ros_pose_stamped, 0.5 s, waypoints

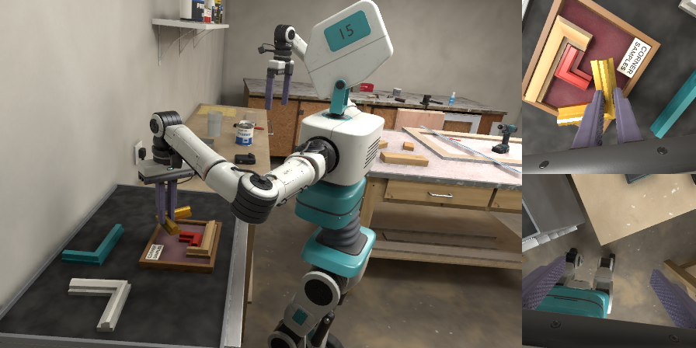R 353 -119 312, 0 0 -100, 0 -100 0, 128. L 335 507 91, 1 0 -100, 38 93 1, 15. Base. Camera -257 1118 592, 43 -82 -39, -86 -50 10
right_pose: {position: {x: 0.3530, y: -0.1193, z: 0.3118}, orientation: {x: -1.000, y: 0.000, z: 0.001, w: 0.001}}
right_gripper: {position: 0.1280}
left_pose: {position: {x: 0.3354, y: 0.5066, z: 0.0912}, orientation: {x: 0.192, y: 0.981, z: 0.003, w: 0.003}}
left_gripper: {position: 0.0151}
base: {forward: 0.0000, left: 0.0000, turn_left: 0.000}

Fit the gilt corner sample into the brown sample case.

right_pose: {position: {x: 0.3530, y: -0.1200, z: 0.3119}, orientation: {x: -1.000, y: 0.000, z: 0.000, w: 0.000}}
left_pose: {position: {x: 0.2348, y: 0.5390, z: 0.0762}, orientation: {x: -0.240, y: 0.971, z: -0.001, w: -0.002}}
left_gripper: {position: 0.0001}
base: {forward: -0.0001, left: 0.0000, turn_left: 0.000}
